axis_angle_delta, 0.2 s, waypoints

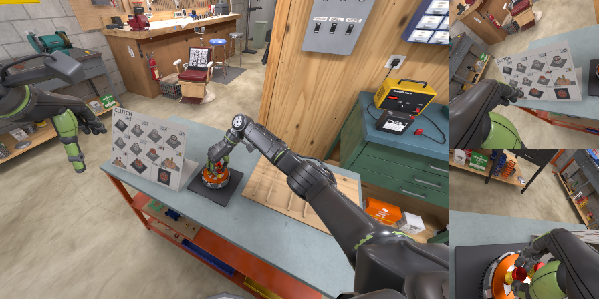R 565 -99 113, 0 0 -100, -17 99 0, 18, tips 15 30 125, 24 62 126, 7 63 126, -10 40 66, -22 39 59. L 424 194 426, 0 -1 -100, -100 0 0, 96, tips 15 12 123, 21 -106 124, 4 -106 125, -13 -107 122, -28 -104 102. Base. Camera 106 -17 656, 72 -17 -67, -22 -97 0

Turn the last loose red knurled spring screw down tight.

right position: 0.1 -0.1 0.0; rotation: -0.01 -0.01 -1.00 19.2; gripper: 0.1; thumb: 0.0 0.9 -0.2; index: -0.1 -0.4 -0.2; middle: -0.1 -0.5 -0.2; ring: 0.0 0.0 -0.1; little: 0.0 0.0 0.0
left position: 0.0 0.0 0.0; rotation: 0.90 -0.44 0.08 0.1
base: 0.0 0.0 0.0
